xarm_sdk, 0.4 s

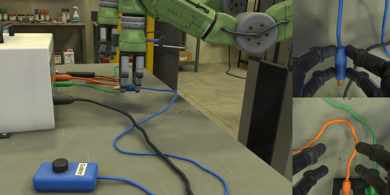R 477 -174 135, 7 0 -100, -2 100 0, 39, tips 18 -28 146, 18 27 146, -18 28 147, -18 -28 146. L 449 74 89, 4 1 -100, 12 99 1, 8, tips 19 11 146, 18 -13 146, -18 -14 147, -18 13 146. Base. Camera 607 765 293, -27 -91 -31, -96 28 3
right.set_servo_cartesian([477.2, -173.8, 135.3, -180.0, 4.1, -178.8])
right.set_gripper_position(265)
right.move_thumb(18.1, -27.9, 146.3)
right.move_index(18.4, 27.5, 146.2)
right.move_middle(-18.4, 27.8, 146.8)
right.move_ring(-18.4, -27.9, 146.4)
left.set_servo_cartesian([449.1, 74.4, 88.7, 179.4, 2.1, 173.0])
left.set_gripper_position(51)
left.move_thumb(18.9, 10.6, 145.7)
left.move_index(18.4, -12.9, 145.8)
left.move_middle(-18.4, -14.3, 146.6)
left.move_ring(-18.4, 12.9, 146.2)
base.move(0.0, 0.0, 0.0)

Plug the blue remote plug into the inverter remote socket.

right.set_servo_cartesian([477.1, -174.0, 135.3, -180.0, 4.1, -178.8])
right.set_gripper_position(266)
right.move_thumb(18.5, -27.4, 146.3)
right.move_index(18.4, 27.7, 146.2)
right.move_middle(-18.4, 27.8, 146.1)
right.move_ring(-18.4, -28.0, 146.3)
left.set_servo_cartesian([525.8, 12.3, 84.3, 179.8, 3.4, 177.5])
left.set_gripper_position(0)
left.move_thumb(18.6, -13.6, 132.2)
left.move_index(18.4, 23.0, 122.8)
left.move_middle(-18.4, 25.5, 121.7)
left.move_ring(-18.4, -25.1, 122.2)
